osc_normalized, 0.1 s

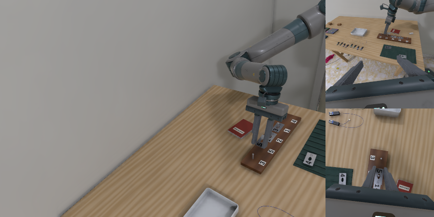R 654 -356 864, 25 -5 -97, -19 -98 0, 29. L 642 83 1035, 15 -74 -66, -97 -23 4, 128. Camera 1345 -186 1550, -62 -54 -57, -55 82 -18

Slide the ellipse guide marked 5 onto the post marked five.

[-0.001, 0.000, 0.000, -0.006, -0.020, -0.001, 0.57, 0.000, 0.000, 0.000, 0.000, 0.000, 0.000, -1.00]
